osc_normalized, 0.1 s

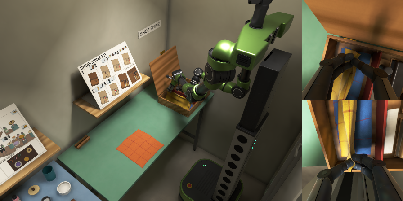R 409 -137 945, 1 10 -99, 1 -99 -10, 0, tips 0 -5 141, 12 6 144, -12 6 144. L 605 -136 946, 30 15 -94, 19 -98 -10, 0, tips 0 5 142, 12 -5 144, -12 -6 144. Base. Camera -289 1229 2240, 47 -59 -66, -78 -63 0

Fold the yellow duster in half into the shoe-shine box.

[0.002, 0.032, 0.042, -0.019, -0.010, 0.000, 1.00, 0.000, 0.000, 0.000, 0.000, 0.000, 0.000, 0.000, 0.000, 0.000, -0.002, 0.036, 0.041, -0.027, 0.002, 0.012, 1.00, 0.000, 0.000, 0.000, 0.000, 0.000, 0.000, 0.000, 0.000, 0.000, 0.000, 0.000, 0.000]
